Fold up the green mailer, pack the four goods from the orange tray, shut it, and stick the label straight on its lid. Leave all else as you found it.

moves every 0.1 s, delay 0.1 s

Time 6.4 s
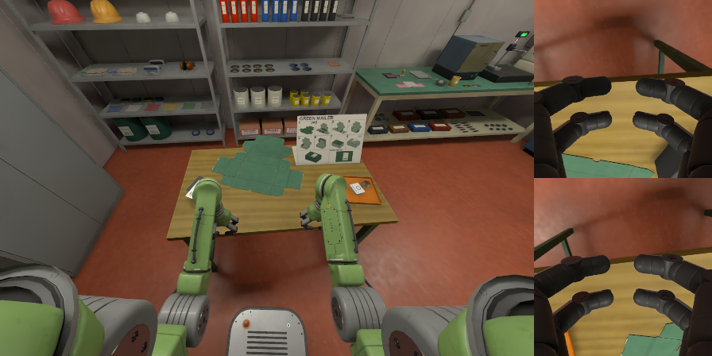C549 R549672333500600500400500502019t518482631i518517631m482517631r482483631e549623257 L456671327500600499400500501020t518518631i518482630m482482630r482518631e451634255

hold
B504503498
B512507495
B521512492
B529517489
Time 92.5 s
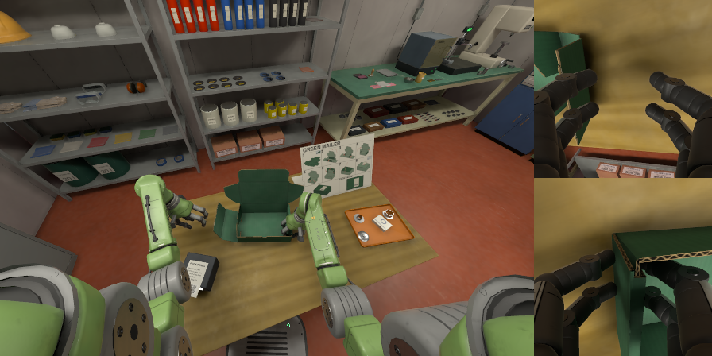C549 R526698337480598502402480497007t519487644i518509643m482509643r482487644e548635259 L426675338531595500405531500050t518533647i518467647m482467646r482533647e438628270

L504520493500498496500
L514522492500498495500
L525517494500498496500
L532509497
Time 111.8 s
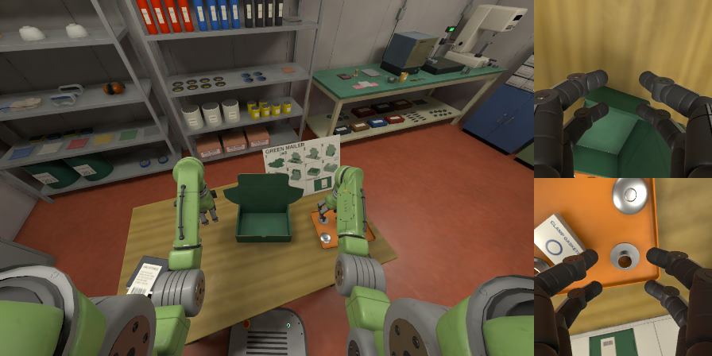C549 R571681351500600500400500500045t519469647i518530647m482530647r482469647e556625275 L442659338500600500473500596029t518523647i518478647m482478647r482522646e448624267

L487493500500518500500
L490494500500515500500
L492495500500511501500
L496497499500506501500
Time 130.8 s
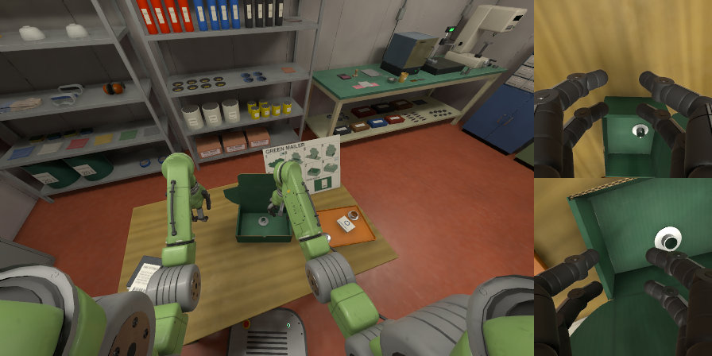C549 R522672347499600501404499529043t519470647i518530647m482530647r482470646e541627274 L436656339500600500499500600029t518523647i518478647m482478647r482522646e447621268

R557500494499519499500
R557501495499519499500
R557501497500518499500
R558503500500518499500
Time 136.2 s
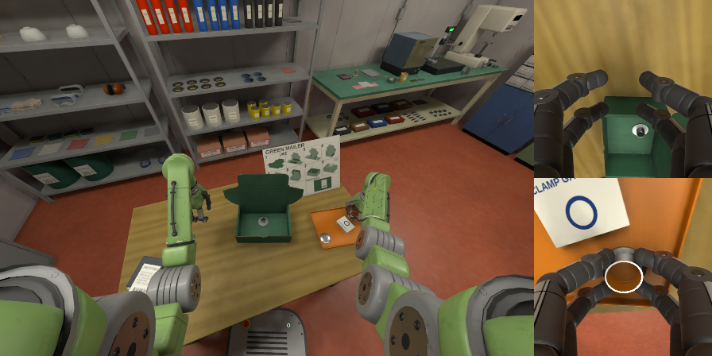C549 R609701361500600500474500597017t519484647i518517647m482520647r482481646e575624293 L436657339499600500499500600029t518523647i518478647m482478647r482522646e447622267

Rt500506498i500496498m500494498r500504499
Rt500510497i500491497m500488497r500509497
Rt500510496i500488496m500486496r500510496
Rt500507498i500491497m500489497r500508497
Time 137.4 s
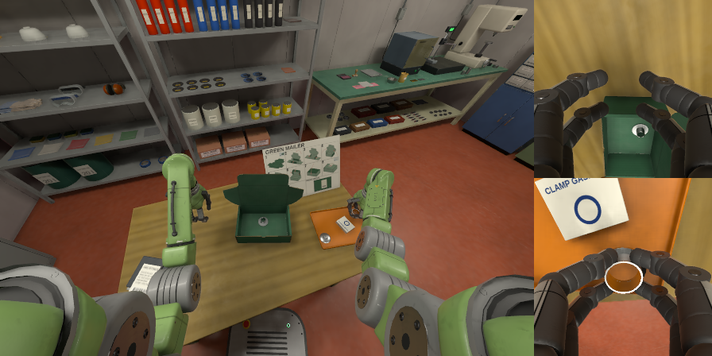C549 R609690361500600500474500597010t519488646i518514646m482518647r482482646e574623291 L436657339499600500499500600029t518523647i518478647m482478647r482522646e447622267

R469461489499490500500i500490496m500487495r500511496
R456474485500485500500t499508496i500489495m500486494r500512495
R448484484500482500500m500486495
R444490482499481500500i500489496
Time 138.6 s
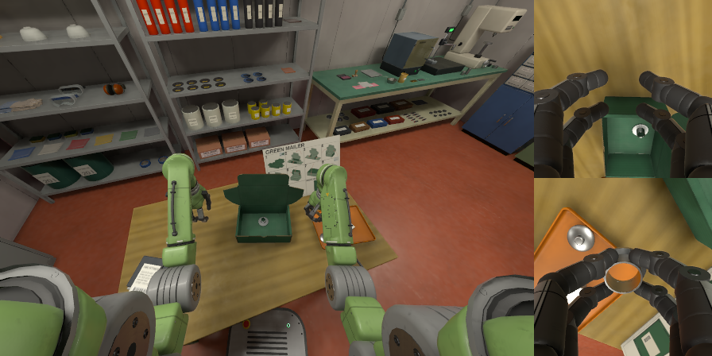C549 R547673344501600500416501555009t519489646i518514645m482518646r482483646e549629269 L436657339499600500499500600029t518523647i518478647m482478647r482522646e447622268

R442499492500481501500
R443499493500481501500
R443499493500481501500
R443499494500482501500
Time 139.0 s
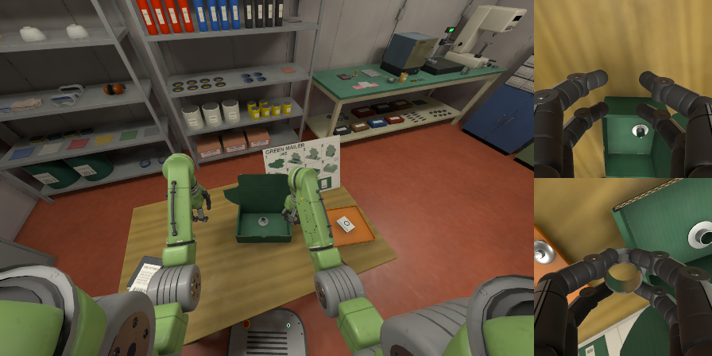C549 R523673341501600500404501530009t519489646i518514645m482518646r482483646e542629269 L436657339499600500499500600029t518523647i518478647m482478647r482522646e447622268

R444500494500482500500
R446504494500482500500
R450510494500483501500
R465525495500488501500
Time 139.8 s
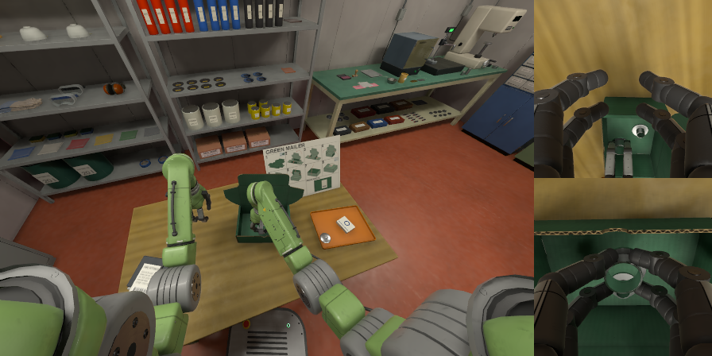C549 R495692338501600499400501499009t519489646i518514645m482518646r482483646e532634272 L436657339500600500499500600029t518523647i518478647m482478647r482522646e447622268

R502525499
R502515500
R502510499
R501504499t499505498i500493498m500490497r500508498
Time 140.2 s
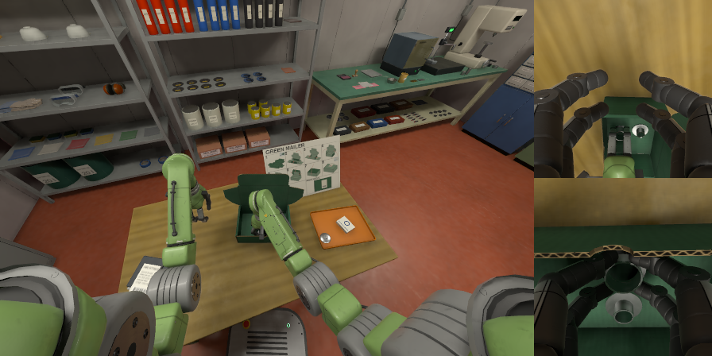C549 R496700338501600500400501499009t519489646i518514645m482518646r482483646e533636271 L436657339500600500499500600029t518523647i518478647m482478647r482522646e447622268

hold
hold
Rr500508497
hold
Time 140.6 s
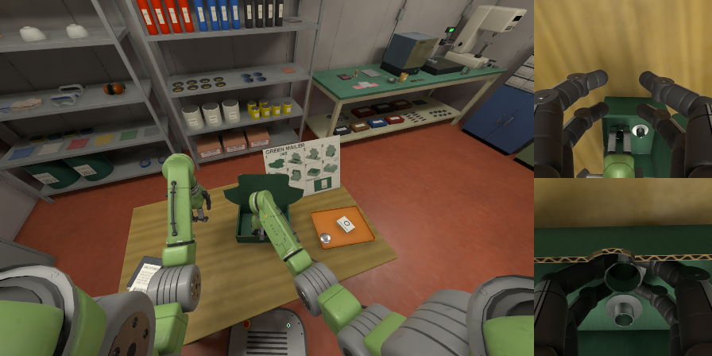C549 R496701338501600500400501499010t519488646i518514646m482518647r482482646e533637271 L436657339500600500499500600029t518523647i518478647m482478647r482522646e447622268

R502499499
R502500499
hold
hold
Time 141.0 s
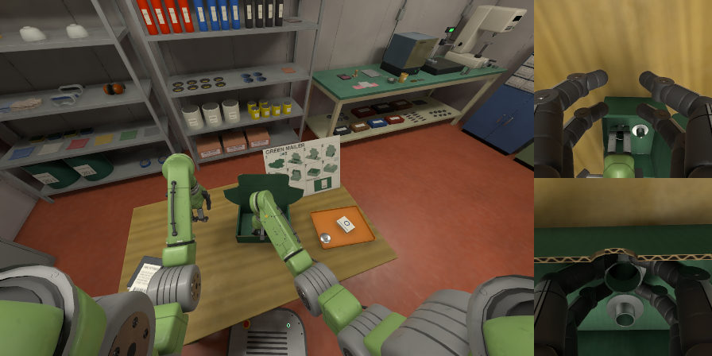C549 R496701338501600500400501499010t519488646i518514646m482518647r482482646e533637271 L436657339500600500499500600029t518523647i518478647m482478647r482522646e447622268

R501499499
hold
Rt499503499i500495498m500492497r500506498
Rt499495500i500504500m500500499r500499500
Rt500485501i500513501m500509500r500491501
Rt500483500i500516501m500512500r500489500
Rt500486500i500514500m500511500r500489500
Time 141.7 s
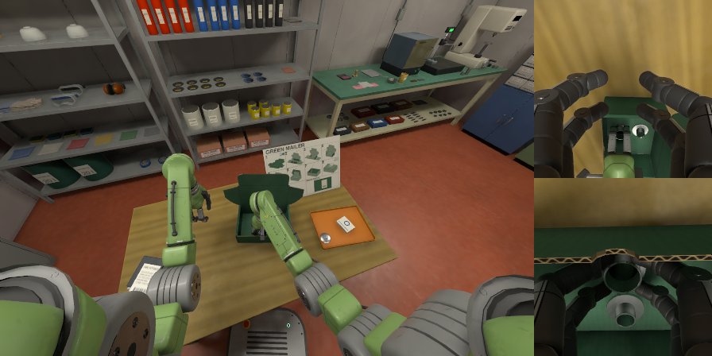C549 R496701338501600500400501499026t519479647i518520646m482522646r482478647e533637271 L436657339500600500499500600029t518523647i518478647m482478647r482522646e447622268

Rt500494500i500507500m500506500r500494500
Rm500502500
hold
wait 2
R501494499
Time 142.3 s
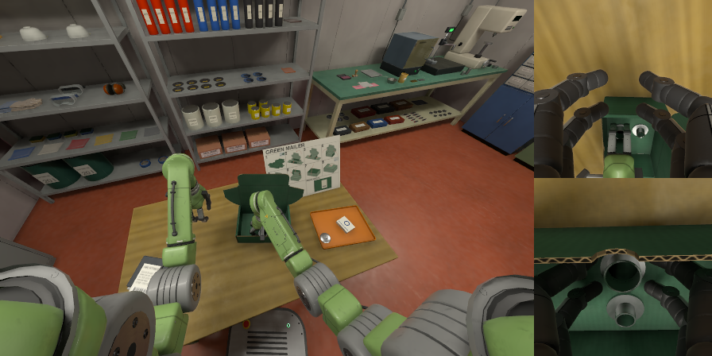C549 R496701338501600500400501499045t519469647i518530647m482530646r482470647e533637271 L436657339500600500499500600029t518523647i518478647m482478647r482522646e447622268

R501486499
R500475499
R500464499
R500456500
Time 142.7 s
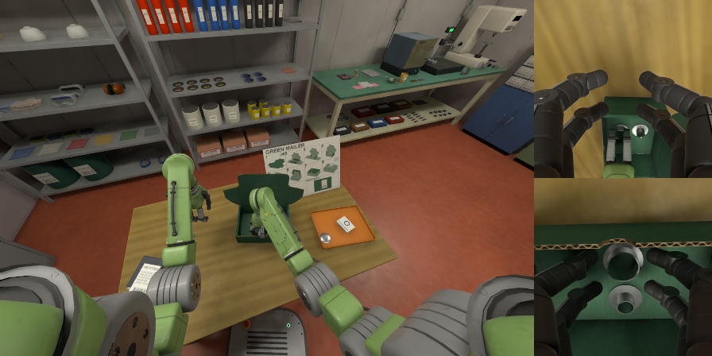C549 R496691338500600500400500499045t519469647i518530647m482530646r482470647e533635271 L436657339500600500499500600029t518523647i518478647m482478647r482522646e447622268

R501455499
R501459500
R501469499
R501480499
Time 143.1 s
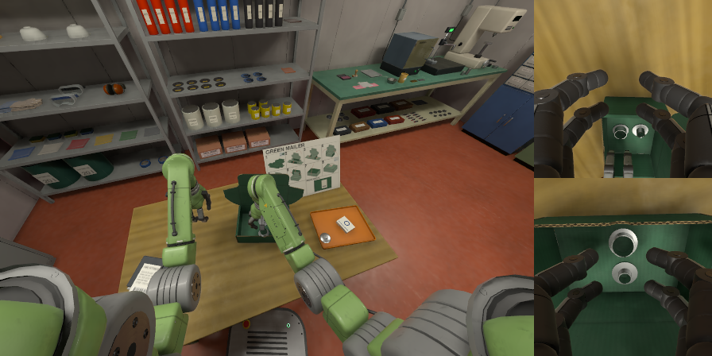C549 R496675339500600500400500499045t519469647i518530647m482530646r482470647e532630272 L436657339500600500499500600029t518523647i518478647m482478647r482522646e447622268

R501491499
hold
hold
hold
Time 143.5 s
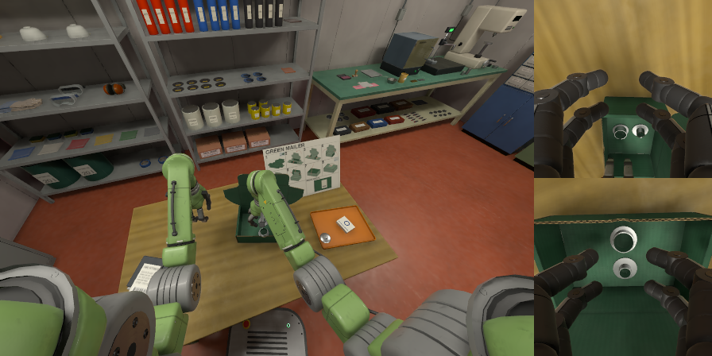C549 R496673338501600500400501499045t519469647i518530647m482530646r482470647e532628273 L436657339500600500499500600029t518523647i518478647m482478647r482522646e447622268

Rt500494502i500506502m500506502r500494502
Rt500480504i500520504m500520504r500480504
Rt500469502i500534502m500535502r500466502
Rt500465498i500536498m500537498r500464498
Ri500526496r500474496
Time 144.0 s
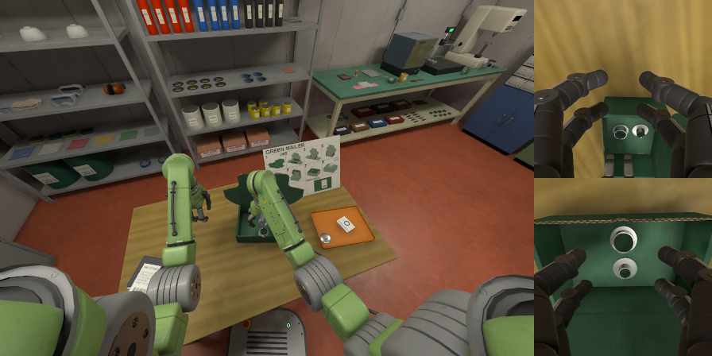C549 R496673338501600500400501499094t519445650i518555651m482555651r482445651e532628273 L436657339500600500499500600029t518523647i518478647m482478647r482522646e447622268

Rt500487497
hold
hold
hold
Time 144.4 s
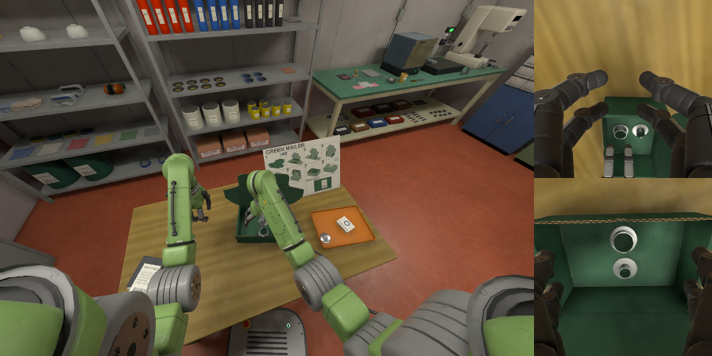C549 R496673338501600500400501499126t519426647i518574647m482573647r482426647e532628273 L436657339500600500499500600029t518523647i518478647m482478647r482522646e447622268

R506500499500502500500t500505500i500497500m500498500r500503500
R513500498500505500500t500512500i500492500m500492500r500508500
R521501497500509500500t500512500i500489500m500489500r500511500
R526502497500511500500t500509499i500489499m500490499r500510499
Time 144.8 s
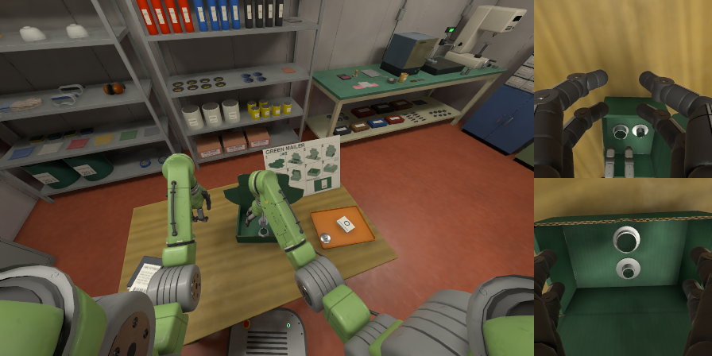C549 R500673338501600500400501504118t519435647i518568647m482568647r482432647e534629271 L437657339500600500499500600029t518523647i518478647m482478647r482522646e448622268

R529503497500512500500t500506499i500490499m500490499r500510499
R529503497500512500500t500505500i500489500m500489500r500511500
R529503497500512500500t500505500i500488500m500488500r500512500
R529503497500512500500t500505500i500488500m500488500r500512500
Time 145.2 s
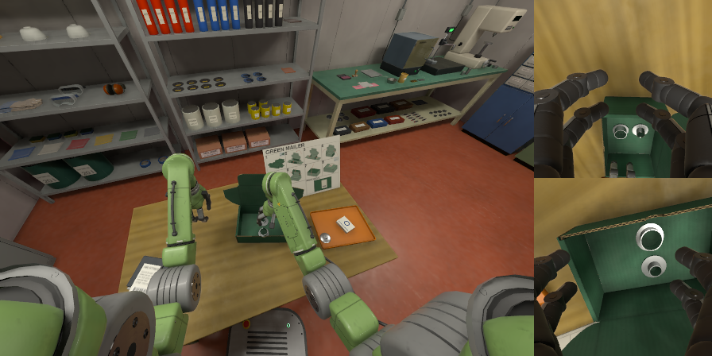C549 R511674337500600500402500521096t519443647i518555647m482555647r482445647e539632268 L436657339500600500499500600029t518523647i518478647m482478647r482522646e447622268

R528503498500512500500t500507500i500488496m500488496r500512497
R528503498500512499500t500508500i500488490m500488491r500512491
R528503497501512499500t500508500i500487485m500487485r500513486
R528503496500512500500t500508496i500489488m500489488r500511487
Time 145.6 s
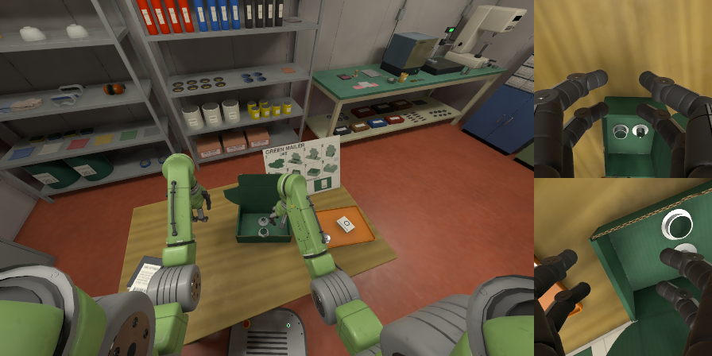C549 R523676337500600500407500538070t519452647i518538640m482538641r482461641e543634265 L436657339500600500499500600029t518523647i518478647m482478647r482522646e447622268

R528503497500512500500t500509492i500489493m500490492r500510492
R529503498500512499500t500509490i500490498m500490498r500510497
R529503498500512499500t500512488i500494499m500494499r500506499
R528502497500512500500t500511492i500496500m500495500r500505500
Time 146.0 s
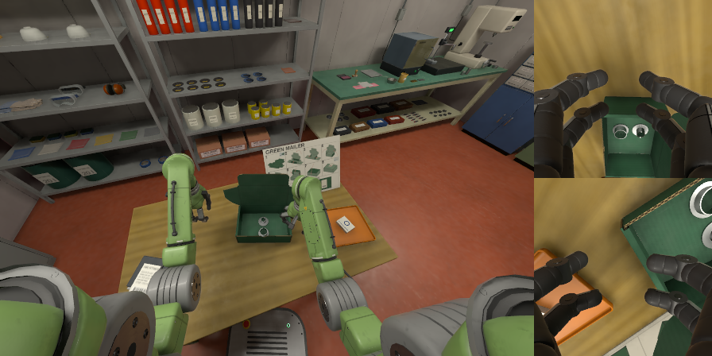C549 R534677336500600500415500553045t519464638i518525631m482525631r482474631e546635262 L436657339500600500499500600029t518523647i518478647m482478647r482522646e447622268

R528502497500512500500t500509495i500498500
R528503497500512499500t500506498r500502500
R528503497500512499500t500505499
R528503497500512500500t500504500
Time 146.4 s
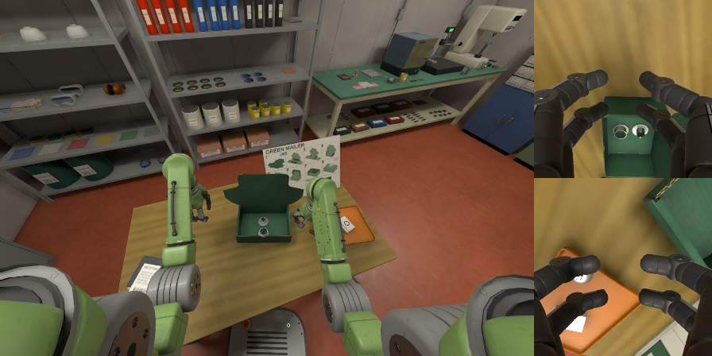C549 R546679335500600500426500567032t519475631i518522631m482522631r482478631e549636261 L436657339500600500499500600029t518523647i518478647m482478647r482522646e447622268

R528502497501512500500
R528503497501512499500
R528503497500512499500
R528502498500512500500
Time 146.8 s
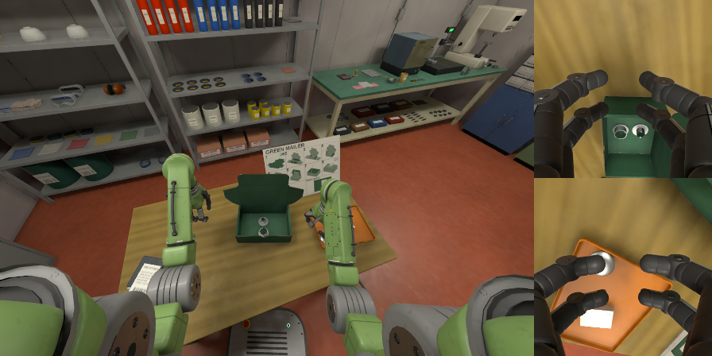C549 R558680334500600500439500579028t519478631i518522631m482522631r482478631e551637260 L436657339500600500499500600029t518523647i518478647m482478647r482522646e447622268

R528502497500512500500e506498501
R527503497500512500500e506499501
R522502497500509499500e505500501
R516502498500507499500e503501502
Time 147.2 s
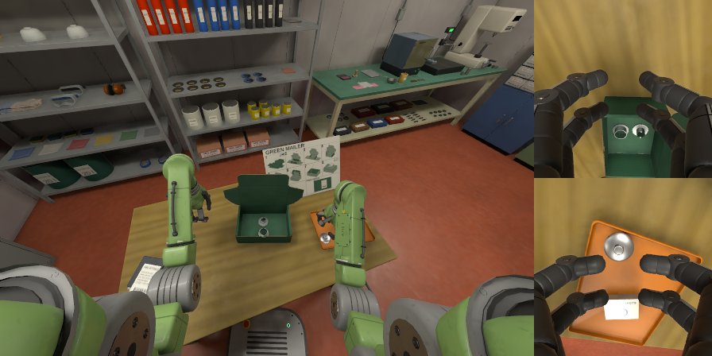C549 R569682334500600500453500588028t519478631i518522631m482522631r482478631e554637260 L436657339499600500499500600029t518523647i518478647m482478647r482522646e447622268

R508500499e502500501
Re501500501
R500499499
hold
hold
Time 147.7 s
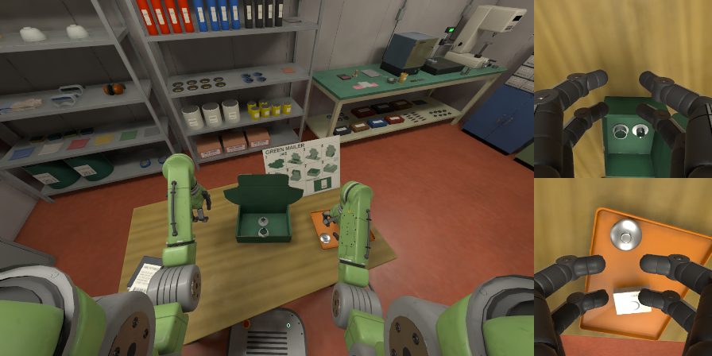C549 R572682333500600500457500590028t519478631i518522631m482522631r482478631e554637260 L436657339499600500499500600029t518523647i518478647m482478647r482522646e447622268

hold
hold
R499500499
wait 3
R500506500
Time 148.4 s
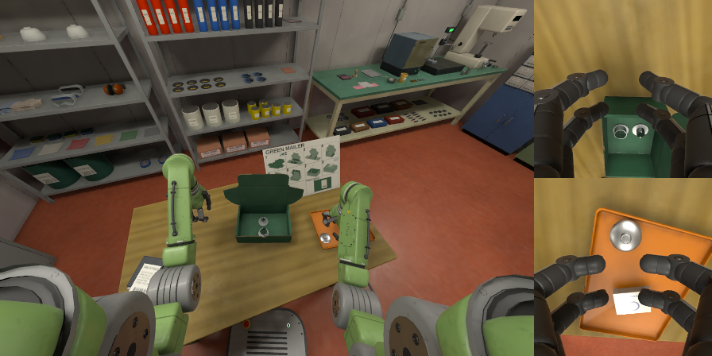C549 R572682333500600500457500590028t519478631i518522631m482522631r482478631e554637260 L436657339499600500499500600029t518523647i518478647m482478647r482522646e447622268

R500515500
R500525501
R501531502
R501534502500501501500
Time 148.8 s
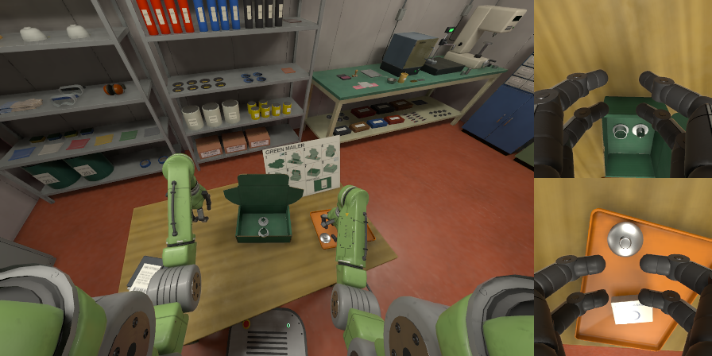C549 R572691334500600500457500590028t519478631i518522631m482522631r482478631e554640260 L436657339499600500499500600029t518523647i518478647m482478647r482522646e447622268

R500533501
R500526500
R500518499
R500512498
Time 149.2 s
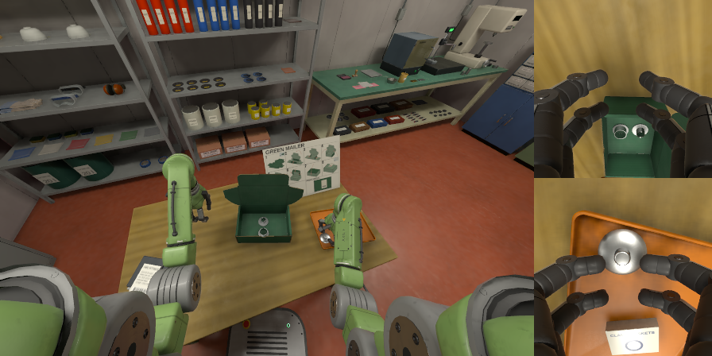C549 R572703335499600499458500591028t519478631i518522631m482522631r482478631e554643260 L436657339499600500499500600029t518523647i518478647m482478647r482522646e447622268

R500508499
R500504499
hold
hold
Rt500504500i500495500m500495500r500505500
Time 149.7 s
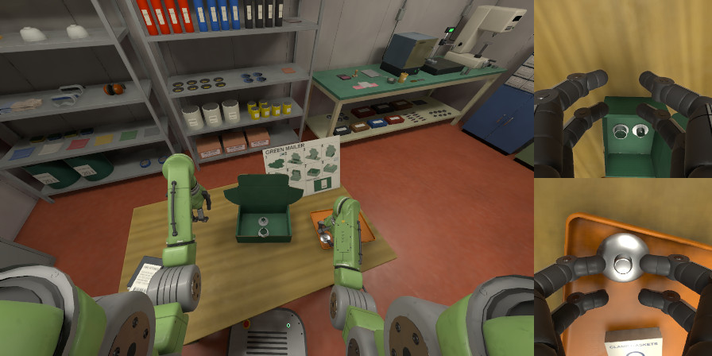C549 R572705335500600500458500591028t519478631i518522630m482522631r482478631e554643260 L436657339499600500499500600029t518523647i518478647m482478647r482522646e447622268

hold
Ri500495500m500495500r500505500
Rt500503500i500495500m500495500r500505500
Ri500495500m500495500r500505500
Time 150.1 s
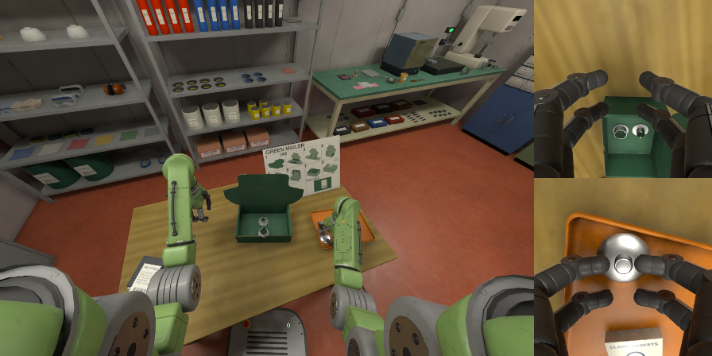C549 R572705335499600500458500591018t519482630i518517630m482517631r482483631e554643260 L436657339499600500499500600029t518523647i518478647m482478647r482522646e447622268

Rt500503501m500495500r500505500
Rt500503501i500500501m500495500r500505500
Rt500504500i500501500m500495500r500505500
Rt500504500m500495500r500505500
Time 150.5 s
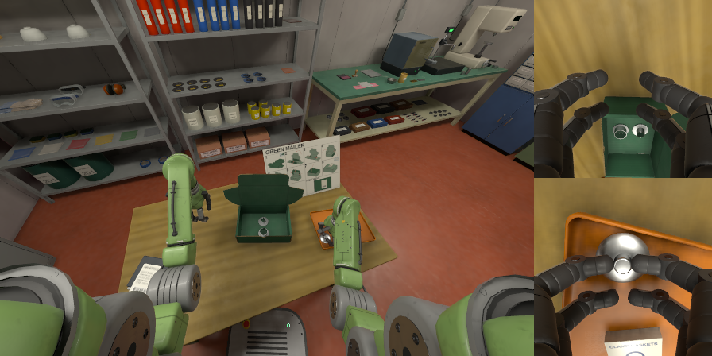C549 R572705335499600500458500591013t519486631i518515631m482511631r482489631e554643260 L436657339499600500499500600029t518523647i518478647m482478647r482522646e447622268

Rt500499500m500495500r500505500
Rt500499500m500497500
Rt500502499i500495498m500497498r500503498
Rt500505497i500492496m500494495r500506495
Rt500507496i500489495m500491493r500509493
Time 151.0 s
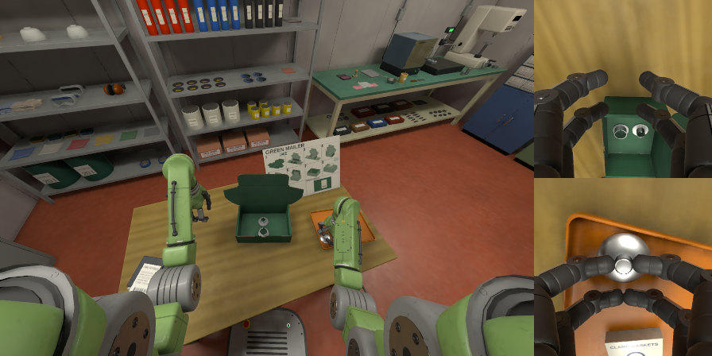C549 R572705335499600500458500591011t519487630i518514630m482506629r482494629e554643260 L436657339499600500499500600029t518523647i518478647m482478647r482522646e447622268

Rt500506497
Rt500507497
hold
Ri500490495
hold
R500497500
R500493500
R500481500
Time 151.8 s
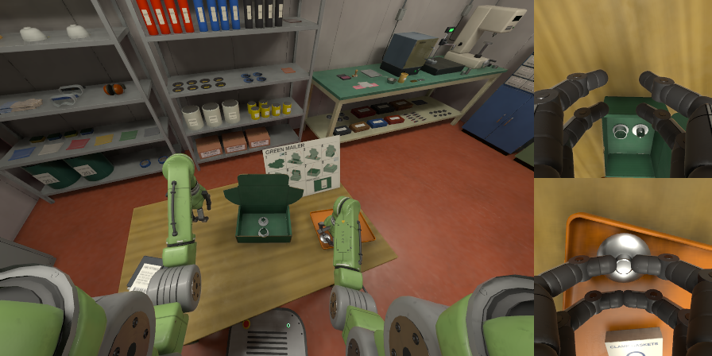C549 R572704335500600500458500591010t519488630i518514630m482506629r482494629e554643260 L436657339499600500499500600029t518523647i518478647m482478647r482522646e447622268

R500466499
R496454499500497500500
R490450500500491500500
R479458502500482500500
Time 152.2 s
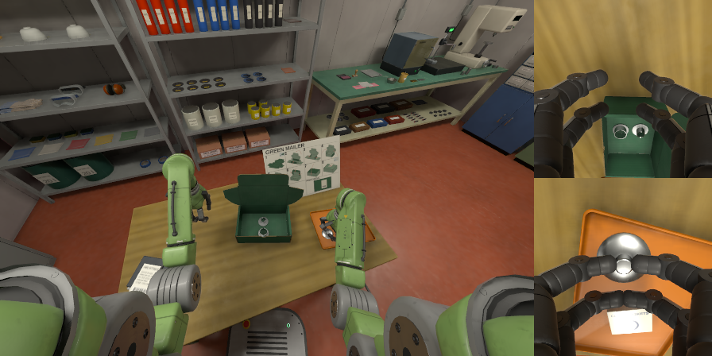C549 R570688335500600500453499588010t519488630i518514630m482506629r482494629e554640260 L436657339499600500499500600029t518523647i518478647m482478647r482522646e447622268

R466473504500472500500
R457487505499465500500
R454493505499463500500
R454494505500463500500
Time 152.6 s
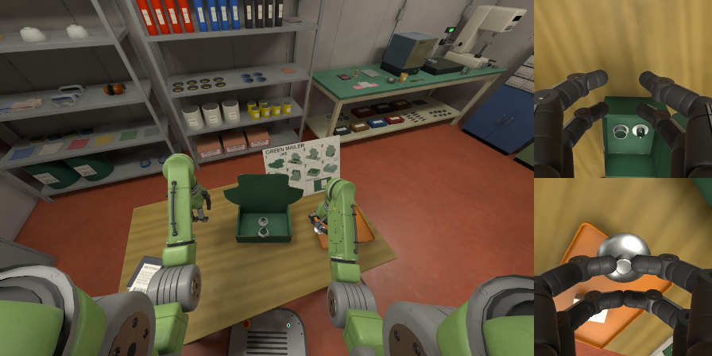C549 R554680337500600500419500558010t519488630i518514630m482506629r482494629e551636262 L436657339499600500499500600029t518523647i518478647m482478647r482522646e447622268

R455495505500463501500
R455495504500463501500
R455495504500463501500
R455495504500463501500
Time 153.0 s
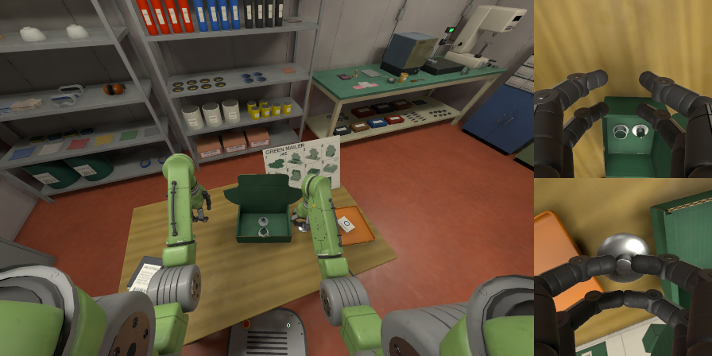C549 R536679339500600500400500509010t519488630i518514630m482506629r482494629e546634265 L436657339499600500499500600029t518523647i518478647m482478647r482522646e447622268

R455494505500462501500
R455494505500462500500
R455495505500463500500
R455495505500463501500
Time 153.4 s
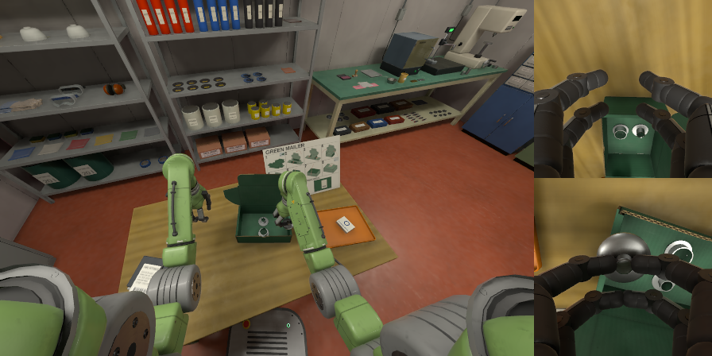C549 R517677342501600499411501455010t519488630i518514630m482506629r482494629e540630270 L436657339499600500499500600029t518523647i518478647m482478647r482522646e447622268

R456495505500463501500
R456494504501463501500
R455494504501463501500
R456495504500463501500
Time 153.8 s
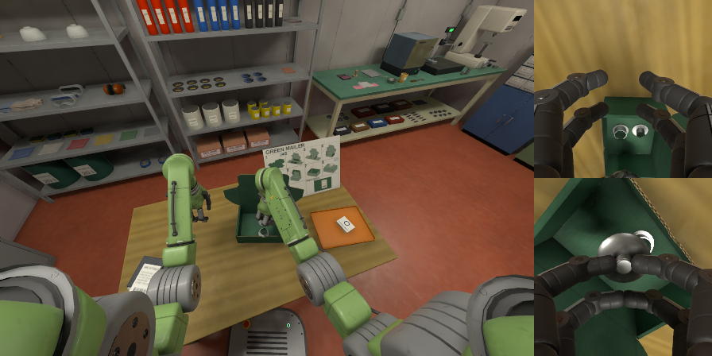C549 R498675344501600500446500416010t519488630i518514630m482506629r482494629e532626276 L436657339499600500499500600029t518523647i518478647m482478647r482522646e447622268

R456496505500463501500
R460504505500466501500e478485514
R466518503500472501500e482492511
R477531502501481501500e488501507
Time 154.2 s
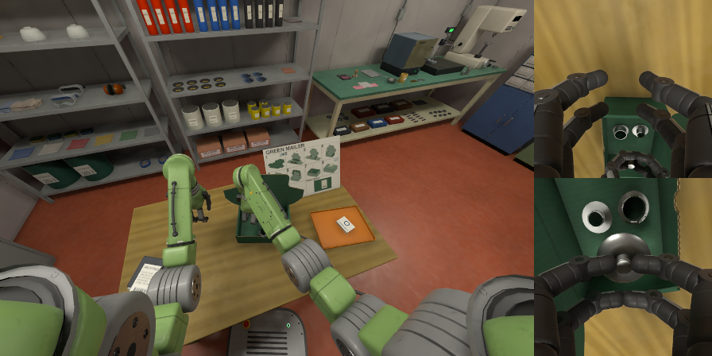C549 R481678346501600499492499400010t519488630i518514630m482506629r482494629e523621282 L437657339499600500499500600029t518523647i518478647m482478647r482522646e448622268

R490541500501491501500
R500544500
R503546499
R503540499
